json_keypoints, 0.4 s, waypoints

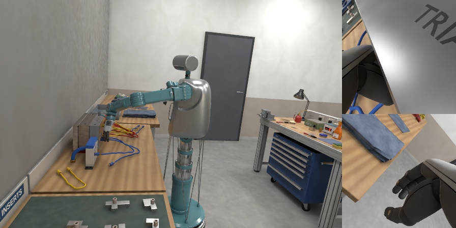R 274 -505 238, 0 0 -100, 35 -94 0, 28, tips 15 25 124, 21 69 125, 4 68 125. L 548 300 79, 12 -13 -99, 31 -94 16, 4, tips 14 -36 124, 20 -55 126, 2 -54 126. Base. Camera -76 1731 633, 12 -97 -22, -99 -14 8
{"right": {"points": [274.4, -505.3, 357.9, 265.6, -482.4, 238.0, 282.4, -527.7, 237.8], "thumb": [15.4, 25.1, 124.0], "index": [21.3, 68.7, 125.4], "middle": [4.3, 68.0, 124.8]}, "left": {"points": [534.1, 315.3, 197.3, 551.7, 289.0, 80.9, 544.4, 311.3, 77.2], "thumb": [13.7, -35.7, 124.4], "index": [20.3, -55.2, 125.5], "middle": [2.1, -53.7, 125.7]}, "base": [0.0, 0.0, 0.000]}

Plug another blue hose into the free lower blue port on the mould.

{"right": {"points": [275.0, -505.2, 357.8, 266.1, -482.3, 237.9, 282.8, -527.6, 237.7], "thumb": [15.3, 25.2, 123.9], "index": [21.3, 68.7, 125.5]}, "left": {"points": [530.1, 315.0, 198.3, 547.2, 290.4, 81.7, 541.1, 309.2, 78.6], "thumb": [22.0, -80.4, 98.0], "index": [18.9, -26.0, 109.2], "middle": [5.2, -37.8, 116.2]}, "base": [0.2, 0.1, 0.000]}
